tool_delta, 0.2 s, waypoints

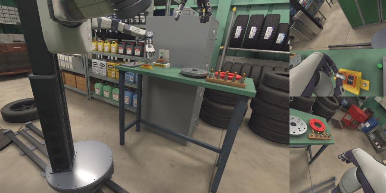R 182 -80 674, 0 100 0, 97 0 22, 96, tips 15 -12 123, 21 106 124, 4 106 125, -13 107 122, -28 104 102. L 32 189 1266, -1 100 2, -15 -2 99, 7, tips 18 -32 106, 18 -63 107, 6 -44 71, -10 -42 63, -21 -39 57. Base. Camera 1129, 2 38 93, 100 -5 0

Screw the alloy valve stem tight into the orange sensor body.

R500500500 L501501499501499443501t499501501i500500500m500500503r500501502l500500501 B500500500
